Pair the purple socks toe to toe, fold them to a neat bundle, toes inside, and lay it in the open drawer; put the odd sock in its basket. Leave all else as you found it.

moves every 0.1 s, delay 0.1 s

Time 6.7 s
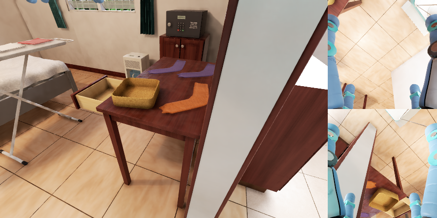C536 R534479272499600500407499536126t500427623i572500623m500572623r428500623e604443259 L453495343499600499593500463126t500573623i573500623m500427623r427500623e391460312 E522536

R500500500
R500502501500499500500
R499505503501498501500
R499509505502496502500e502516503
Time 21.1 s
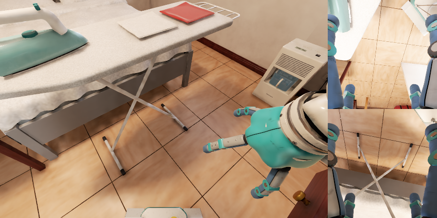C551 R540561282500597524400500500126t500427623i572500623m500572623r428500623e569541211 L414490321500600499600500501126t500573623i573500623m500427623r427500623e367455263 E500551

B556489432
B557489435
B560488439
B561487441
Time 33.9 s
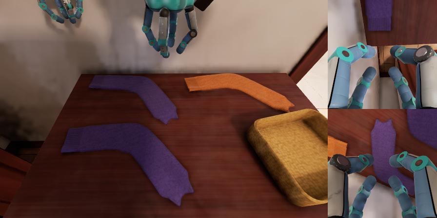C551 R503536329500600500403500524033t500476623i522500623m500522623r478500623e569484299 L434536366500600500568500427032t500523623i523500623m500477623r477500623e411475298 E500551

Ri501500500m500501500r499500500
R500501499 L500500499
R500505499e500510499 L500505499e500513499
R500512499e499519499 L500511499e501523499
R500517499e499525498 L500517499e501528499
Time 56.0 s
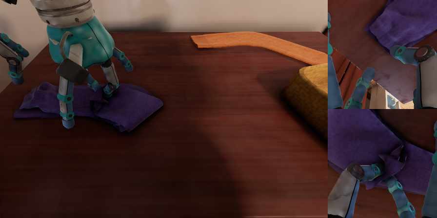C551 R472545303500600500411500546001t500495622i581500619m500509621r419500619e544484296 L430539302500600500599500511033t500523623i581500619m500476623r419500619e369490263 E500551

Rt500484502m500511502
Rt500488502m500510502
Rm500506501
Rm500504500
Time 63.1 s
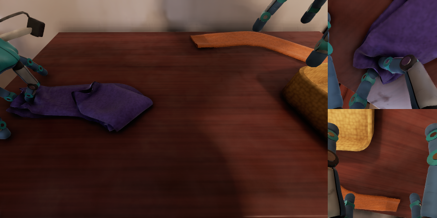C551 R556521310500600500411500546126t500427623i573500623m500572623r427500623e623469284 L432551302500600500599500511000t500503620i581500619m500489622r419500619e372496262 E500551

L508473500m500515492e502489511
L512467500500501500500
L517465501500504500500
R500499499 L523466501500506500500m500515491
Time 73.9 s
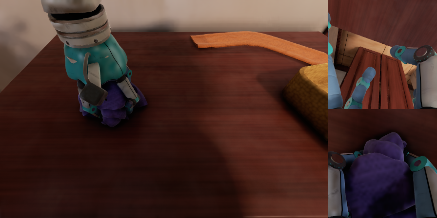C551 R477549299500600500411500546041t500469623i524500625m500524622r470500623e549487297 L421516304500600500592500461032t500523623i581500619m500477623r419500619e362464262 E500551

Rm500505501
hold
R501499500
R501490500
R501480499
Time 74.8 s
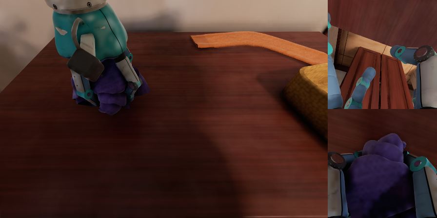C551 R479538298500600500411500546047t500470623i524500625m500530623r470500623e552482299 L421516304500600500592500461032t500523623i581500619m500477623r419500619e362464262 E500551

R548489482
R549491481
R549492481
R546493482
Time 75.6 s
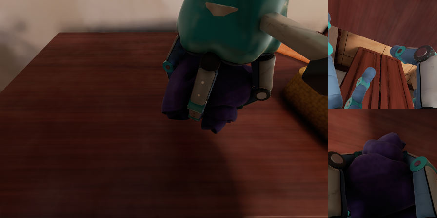C551 R515531286500600500411499546047t500470623i524500625m500530623r470500623e586482300 L421516304500600500592500461032t500523623i581500619m500477623r419500619e362464262 E500551

hold
hold
hold
R500499501
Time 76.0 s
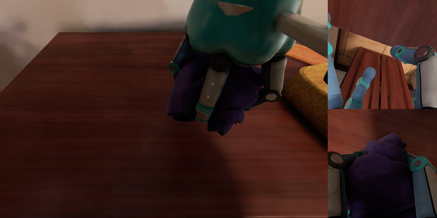C551 R516531285500600500411500546047t500470623i524500625m500530623r470500623e586482300 L421516304500600500592500461032t500523623i581500619m500477623r419500619e362464262 E500551

R500499502 B498500500
R500498503 B496500500
R500498503 B495500500
R500499506 B494500500
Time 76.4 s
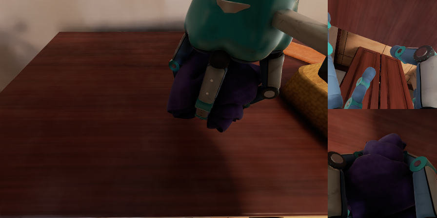C551 R516531287500600500411500546047t500470623i524500625m500530623r470500623e586482300 L421516304500600500592500461032t500523623i581500619m500477623r419500619e362464262 E500551

R500499508 B493500500
R500498508 B491500500
R500498509500500500500 B490500500
R500499510 B489500500
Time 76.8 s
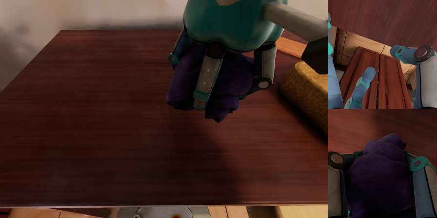C551 R516531290500600500411500546047t500470623i524500625m500530623r470500623e587481301 L421516304500600500592500461032t500523623i581500619m500477623r419500619e362464262 E500551

R500499512 B488500500
R500499512 B487500500
R500498513 B486500500
R500498514 B485500500
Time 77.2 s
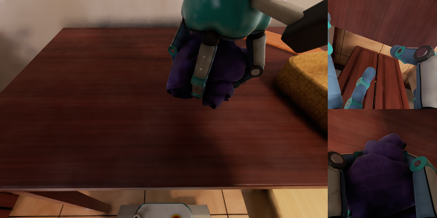C551 R516531296500600500411500546047t500470623i524500625m500530623r470500623e588480301 L421516304500600500592500461032t500523623i581500619m500477623r419500619e362464263 E500551

R500499514 B484500500
R500499515 B484500499
R500499516 B484500499
R500499516 B484500499
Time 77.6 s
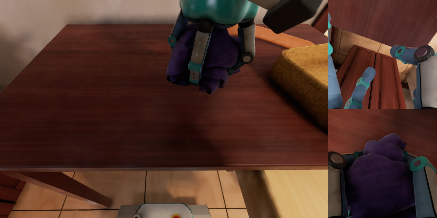C551 R516531303500600500411500546047t500470623i524500625m500530623r470500623e588479302 L421516304500600500592500461032t500523623i581500619m500477623r419500619e362464263 E500551

R500498515 B483500499
R500498515 B483500499
R500498515 B484500499
R500499516 B484500499
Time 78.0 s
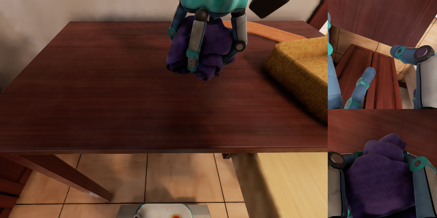C551 R516531310500600500411500546047t500470623i524500625m500530623r470500623e587478302 L421516304500600500592500461032t500523623i581500619m500477623r419500619e362464263 E500551

R500499516 B484500499
R500498514 B485500499
R500499513 B485500499
R500499513 B486500499
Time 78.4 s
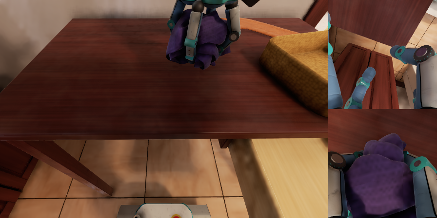C551 R516531317500600500411500546047t500470623i524500625m500530623r470500623e586477302 L421516304500600500592500461032t500523623i581500619m500477623r419500619e362464263 E500551

R501498512 B487500499
R500498511 B488500499
R499499510 B489500500
R500499510 B490500500
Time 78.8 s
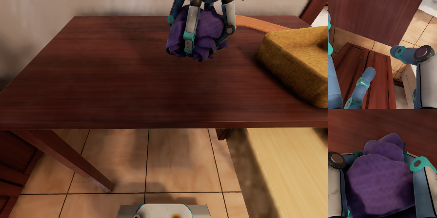C551 R516531322500600500411500546047t500470623i524500625m500530623r470500623e585477302 L421516304500600500592500461032t500523623i581500619m500477623r419500619e362464263 E500551

R500498508 B491500500
R500498506 B492500500
R500499505 B494500500
R500499504 B495500500
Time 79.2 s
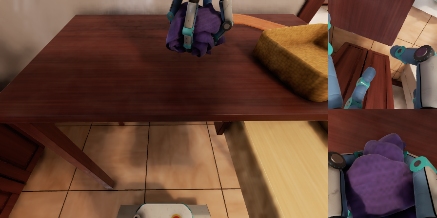C551 R516531326500600500411500546047t500470623i524500625m500530623r470500623e584476302 L421516304500600500592500461032t500523623i581500619m500477623r419500619e362464262 E500551

R500499503
R500498501 B498500500
hold
hold
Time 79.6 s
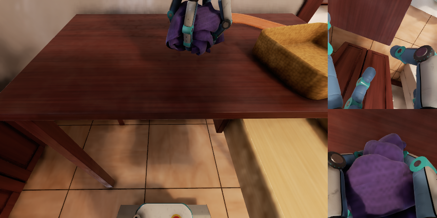C551 R516531327500600500411500546047t500470623i524500625m500530623r470500623e584476302 L421516304500600500592500461032t500523623i581500619m500477623r419500619e362464262 E500551

hold
hold
E486498
E459493
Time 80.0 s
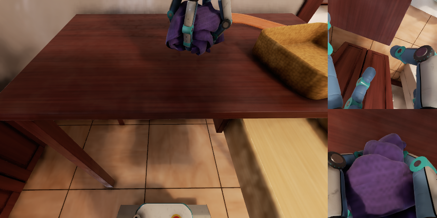C551 R515531327500600500411500546047t500470623i524500625m500530623r470500623e583476302 L421516304500600500592500462032t500523623i581500619m500477623r419500619e362464262 E500551

E426487
E401483
E392481
E404484
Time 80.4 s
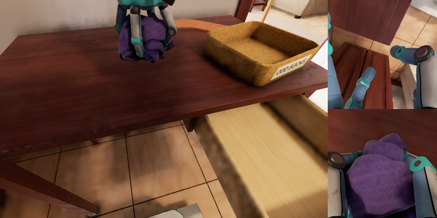C548 R486532326500600500401500516047t500470623i524500625m500530623r470500623e558477324 L403517275500600500600500492032t500523623i581500619m500477623r419500619e360465216 E482548

E434489
hold
hold
hold
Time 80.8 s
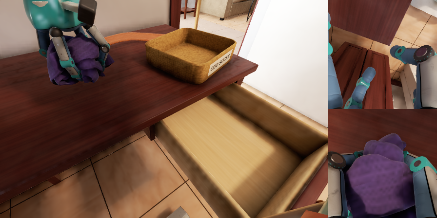C545 R460533317500600500401500488047t500470623i524500625m500530623r470500623e530478335 L395518245500600500598500520032t500523623i581500619m500477623r419500619e371466177 E466545

hold
hold
hold
R510497497499497500500
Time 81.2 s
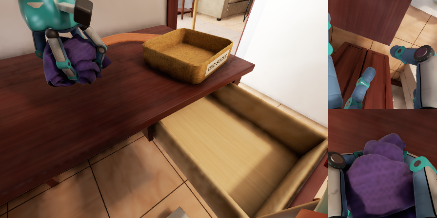C545 R459533317500600500401500487047t500470623i524500625m500530623r470500623e529478335 L395518244500600500598500521032t500523623i581500619m500477623r419500619e371466176 E465545

R522496495497494499500
R535495493496490498500
R545494491495487498500
R551494489494486498500
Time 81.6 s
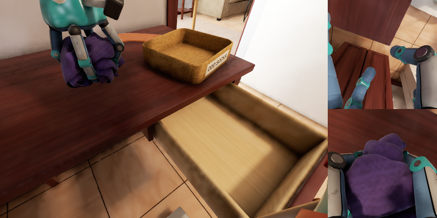C545 R471531314502600496403501475047t500470623i523500625m500530623r470500623e536478338 L395518244500600500598500521032t500523623i581500619m500477623r419500619e371466176 E465545

R552493488494486497500
R552494489494486497500
R553495489494486497500
R554499490494487498500
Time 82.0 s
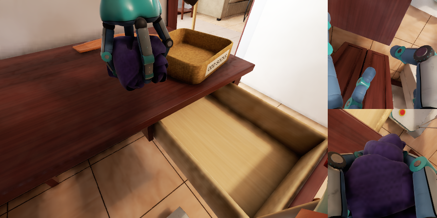C545 R494529310507599488411501455047t500470623i523500625m500530623r470500623e555477342 L395518244500600500598500521032t500523623i581500619m500477623r419500619e371466176 E465545

R553503491495490498500
R552508492497493498500
R550512493498495499500
R550516495498497499500
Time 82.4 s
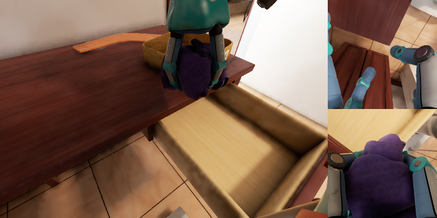C545 R517532306511598484418500443047t500470623i523500625m500530623r470500623e575476342 L395518244500600500598500521032t500523623i581500619m500477623r419500619e371466176 E465545

R548519496
R545523496501500500500
R540526497502500501500
R532531498503500502500
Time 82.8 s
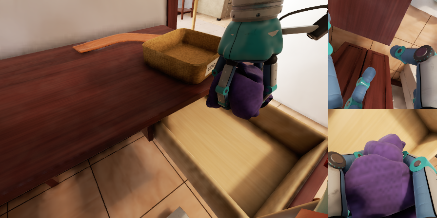C545 R537542305511598484419500442047t500470623i523500625m500530623r470500623e596474336 L395518244500600500598500521032t500523623i581500619m500477623r419500619e371466176 E465545

R522535498505500503500
R514538498506500504500
R508538499507500505500
R505538500507500505500
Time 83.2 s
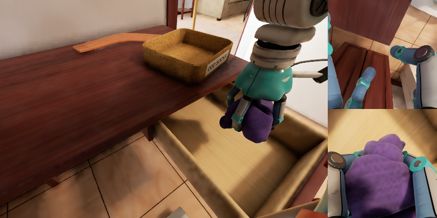C545 R546558304506599491419500442047t500470623i523500625m500530623r470500623e607477329 L395518244500600500598500521032t500523623i581500619m500477623r419500619e371466176 E465545

R504536500506500504500
R503532499505500503500
R501527499504500502500
R501523500502500501500
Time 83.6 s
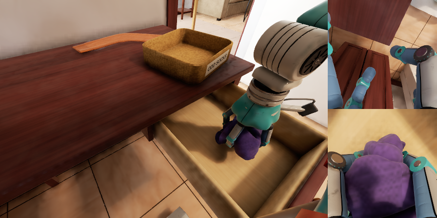C545 R547573305501600499419500442047t500470623i523500625m500530623r470500623e609487325 L395518244500600500598500521032t500523623i581500619m500477623r419500619e371466176 E465545

R500517500
R500509500
hold
hold
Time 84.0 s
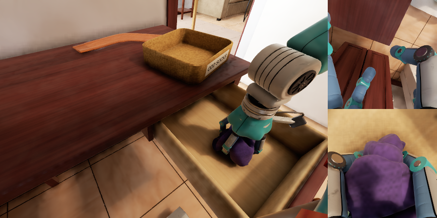C545 R547580305500600500419500442047t500470623i523500625m500530623r470500623e608492323 L395518244500600500598500521032t500523623i581500619m500477623r419500619e371466176 E465545

hold
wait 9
Rt500479500i508500498m500516501r484500501
Rt500477502i519500503m500519502r481500502
Rt500473499i519500503m500519501r481500501
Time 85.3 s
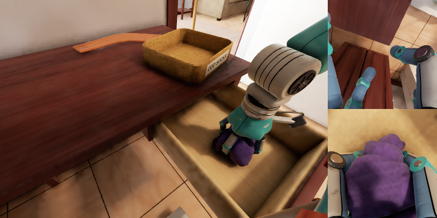C545 R547580305500600500419500442054t500465624i524500625m500533624r467500623e608492323 L395518244500600500598500521032t500523623i581500619m500477623r419500619e371466176 E465545

Rt500479497i520500501m500519499r482500499
Rt500482497i520500499m500520497r485500499
Rt500487498i520500498m500519496r488500499
Rt500490498i520500496m500517495r492500499
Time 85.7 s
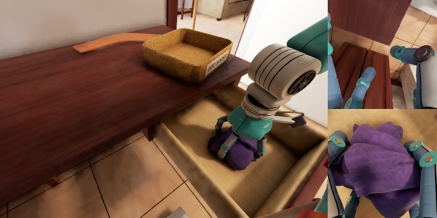C545 R547580305500600500419500442109t500435622i548500627m500557624r444500624e608492323 L395518244500600500598500521032t500523623i581500619m500477623r419500619e371466176 E465545

Rt500491497i516500496m500513496r493500499
Rt500491497i512500497m500509498r494500500
Rt500493497i508500498m500507498r495500500
Rt500494497i506500498m500506498r495500499
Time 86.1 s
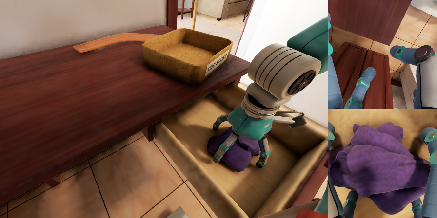C545 R547580305500600500419500442126t500422619i569500623m500575620r435500623e608492323 L395518244500600500598500521032t500523623i581500619m500477623r419500619e371466176 E465545

Rt500494497i505500499m500506498r494500499
Rm500506498r494500499
Rm500505498r495500499
Rm500505498r497500499
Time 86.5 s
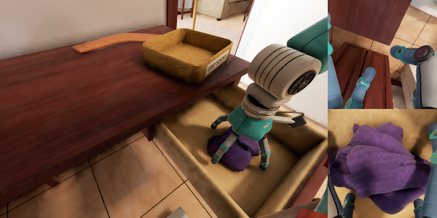C545 R547580305500600500419500442126t500414616i576500622m500582617r427500623e608492323 L395518244500600500598500521032t500523623i581500619m500477623r419500619e371466176 E465545

R501495500499500500500t500518508i490500502m500481507r509500501
R500487500498500499500t500526508i485500501m500475507r514500501e499489506
R500478500497500498500r514500501
R500471500496500497500t500512501i490500499m500485501r511500500
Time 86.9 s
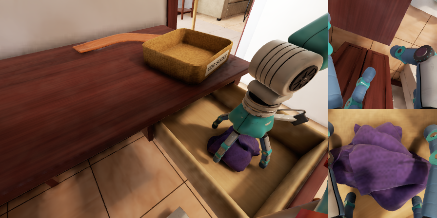C545 R547578305501600499419500442126t500428622i567500624m500571622r433500623e608490324 L395518244500600500598500521032t500523623i581500619m500477623r419500619e371466176 E465545

R500467501495500497500t500505500i489500500m500488500r511500500
R499465501495500497500t500503500i488500500m500488500r511500500
R498462502495500496500t500503500i488500500m500488500r511500500
R497459504495500496500t500505500i488500500m500488500r511500500
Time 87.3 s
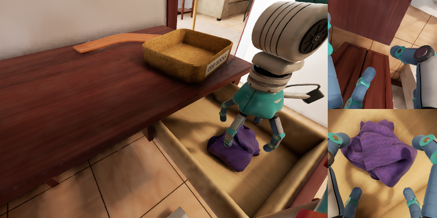C545 R547564305505600492419500442099t500441623i554500623m500553623r447500623e607481328 L395518244500600500598500521032t500523623i581500619m500477623r419500619e371466176 E465545

R495455507496500497500t500507500i488500500m500488500r512500500
R494452509497500498500t500510500i488500500m500488500r512500500
R491452512497500498500t500511500i488500500m500488500r512500500
R487454517498498499500t500511500i488500500m500488500r512500500
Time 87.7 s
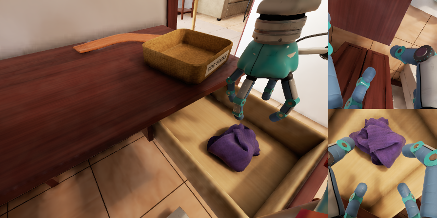C545 R545545308510599486419500442077t500449623i540500623m500540623r460500623e607469330 L395518244500600500598500521032t500523623i581500619m500477623r419500619e371466176 E465545

R481463524499497500500t500510500i493500500m500495500r506500500
R473478533500494501500t500512500i495500500m500495500r506500500
R467490540502492502500t500512500i496500500m500496500
R465495542503491503500t500508499i497500499m500497499r503500499
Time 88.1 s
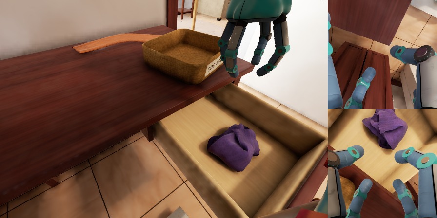C545 R537530318511598485422499437054t500462623i530500623m500530623r470500623e601463334 L395518244500600500598500521032t500523623i581500619m500477623r419500619e371466176 E465545

R465495542503491503500t500511497i482500494m500482494r518500494
R465495543503491503500t500504500i499500500m500499500r501500500
R465496543504491504500t500510497i487500495m500487495r514500495e468503511
R465496543504491504500t500499501i507500502m500507502r492500502
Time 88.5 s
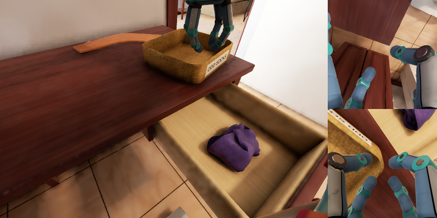C545 R521528337508599490431499427032t500474622i519500621m500520621r481500621e588467340 L395518244500600500598500521032t500523623i581500619m500477623r419500619e371466176 E465545

R465495542503492503500t500498501m500506502r493500502
R465495542503492503500i509500503
R466495542504491503500
R468496539504492503500
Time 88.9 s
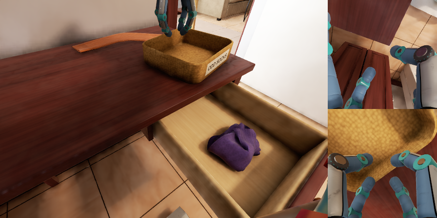C545 R505526356504600495442499419037t500474623i525500622m500525623r475500623e573468343 L395517244500600500598500521032t500523623i581500619m500477623r419500619e371465176 E465545

R472496534503493503500
R480497525502495503500
R488497516502497502500
R495498506
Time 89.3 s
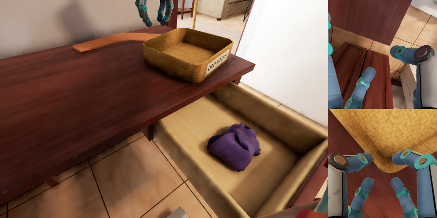C545 R493525371501600499451499413039t500474623i526500623m500526623r473500623e559469344 L395517244500600500598500521032t500523623i581500619m500477623r419500619e371465176 E465545

hold
hold
hold
B502500500
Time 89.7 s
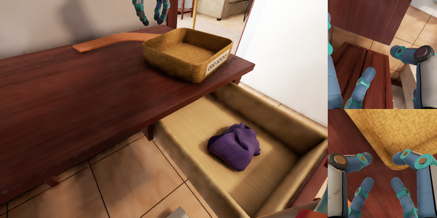C545 R491525373500600500452500412039t500474623i526500623m500526623r473500623e557469344 L395517244500600500598500521032t500523623i581500619m500477623r419500619e371466176 E465545

B512500500
B526500500
B539500500
B548500499
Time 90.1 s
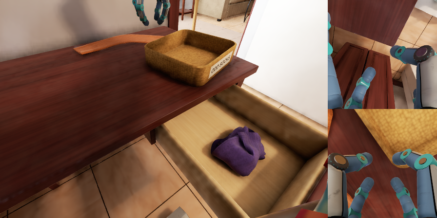C545 R491524373500600500452500413039t500474623i526500623m500526623r473500623e557469345 L395517244500600500598500521032t500523623i581500619m500477623r419500619e370466176 E465545

B554500499
B555500499
B552500499
B543500499
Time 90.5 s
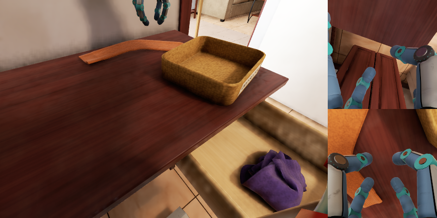C545 R491525373500600500452500413039t500474623i526500623m500526623r473500623e558469344 L395517244500600500598500521032t500523623i581500619m500477623r419500619e371466176 E465545

B531500499
R502497498 B517500499
hold
hold
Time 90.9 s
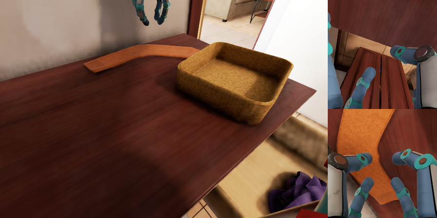C545 R491525373500600500452500413039t500474623i526500623m500526623r473500623e558469343 L395517244500600500598500521032t500523623i581500619m500477623r419500619e371465175 E465545

hold
hold
hold
hold
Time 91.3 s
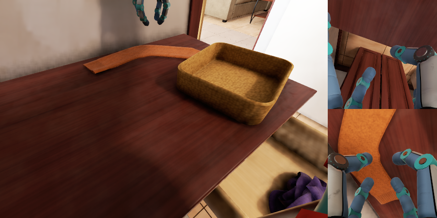C545 R491525373500600500451500413039t500474623i526500623m500526623r473500623e558469344 L395517244500600500598500521032t500523623i581500619m500477623r419500619e371466175 E465545

R497507504 B500500500
R493516509
R490524513
R489526514
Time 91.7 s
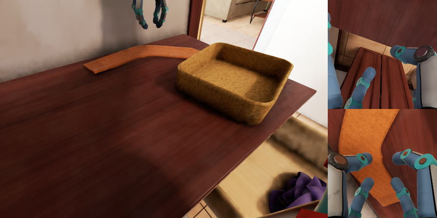C545 R489528375500600500451500413039t500474623i526500623m500526623r473500623e555471343 L395517244500600500598500521032t500523623i581500619m500477623r419500619e371466176 E465545

R489527513
R491527512
R494526508501499500500
R497523504
